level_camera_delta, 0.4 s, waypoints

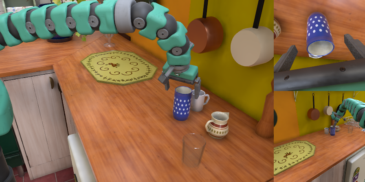R 167 400 739, 19 93 31, -84 -1 54, 107. Camera 528, 0 48 88, 100 0 0

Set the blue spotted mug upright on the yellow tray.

R510550517500500499500
